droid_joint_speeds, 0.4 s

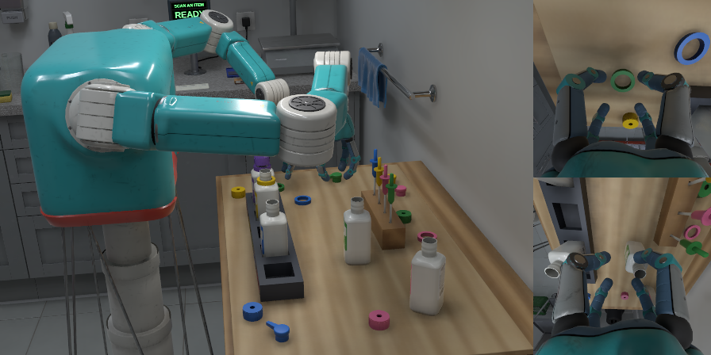R joints 80 30 -65 93 -96 96 -61, 445 -59 203, 0 1 -100, 74 -67 0, 46, tips 0 -30 123, 30 0 123, 0 29 123, -29 0 123. L joints 64 72 -87 121 -105 66 23, 358 308 59, 0 -1 -100, 74 -67 0, 60, tips 0 36 123, 36 0 123, 0 -37 123, -37 0 123. Torso joints 533. Base. Camera 209 -1342 730, 7 92 -38, 99 -9 -5

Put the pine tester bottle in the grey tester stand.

[-0.09, 0.12, -0.04, -0.22, -0.06, -0.10, -0.36, 0.63, 0.000, 0.000, 0.000, 0.000, 0.000, 0.000, 0.000, 0.000, 0.000, 0.000, 0.000, 0.000, 0.00, 0.00, 0.00, 0.00, -0.01, 0.00, 0.01, 0.53, 0.000, 0.000, 0.000, 0.000, 0.000, 0.000, 0.000, 0.000, 0.000, 0.000, 0.000, 0.000, 0.000, 0.000, 0.000, 0.000]
